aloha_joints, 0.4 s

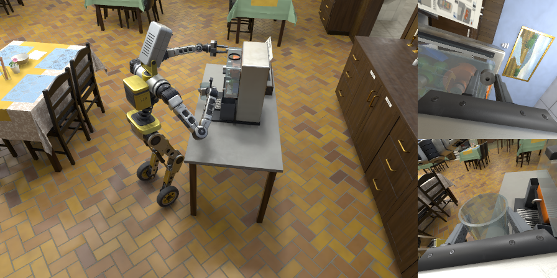R joints 14 51 -6 128 95 -61 -31, 396 -135 293, 34 85 -41, 93 -37 1, 78. L joints 83 23 -69 65 -86 14 -105, 709 11 452, 72 -69 0, 3 3 100, 31. Torso joints 406. Base. Camera -709 -1548 1487, 46 56 -69, 79 -61 3
[1.444, 0.399, -1.211, 1.142, -1.505, 0.238, -1.825, 0.28, 0.239, 0.893, -0.103, 2.236, 1.665, -1.070, -0.535, 0.71, 0.406, 0.000, 0.000, 0.000]

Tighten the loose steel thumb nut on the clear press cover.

[1.445, 0.409, -1.217, 1.155, -1.509, 0.234, -1.789, 0.46, 0.240, 0.894, -0.103, 2.237, 1.665, -1.070, -0.534, 0.62, 0.407, 0.000, 0.000, 0.000]
